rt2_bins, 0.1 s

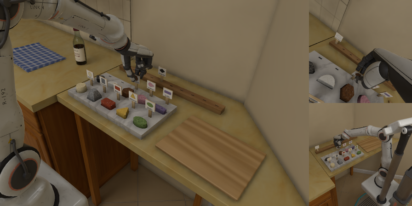R 669 118 94, 9 -2 -100, 100 -1 9, 15, tips 21 48 177, 33 85 178, 9 85 178, -14 58 89, -31 56 80. Base. Camera -27 -471 604, 67 46 -58, 59 -80 4

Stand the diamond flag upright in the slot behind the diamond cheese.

0 130 127 138 128 128 128 226 128 128 128 128 128 128 128 128 128 128 128 129 128 128 128 128 128 128
